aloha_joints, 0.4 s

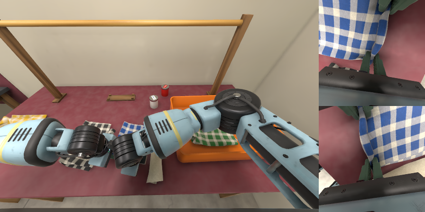R joints 112 -4 -106 105 69 -79 33, 357 94 817, 20 3 -98, 97 -18 19, 8. L joints 106 55 -103 134 -119 72 162, 381 199 816, 17 -9 -98, -97 18 -18, 11. Torso joints 404. Base. Head 0 45. Camera 195 0 1312, 71 0 -70, 0 -100 0
[1.853, 0.965, -1.799, 2.334, -2.079, 1.265, 2.835, 0.10, 1.950, -0.068, -1.849, 1.827, 1.212, -1.378, 0.572, 0.07, 0.404, 0.000, 0.000, 0.000, 0.001, 0.782]

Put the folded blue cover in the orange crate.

[1.852, 0.967, -1.798, 2.337, -2.087, 1.266, 2.837, 0.05, 1.951, -0.063, -1.851, 1.826, 1.213, -1.377, 0.565, 0.05, 0.404, 0.000, 0.000, 0.000, 0.001, 0.782]
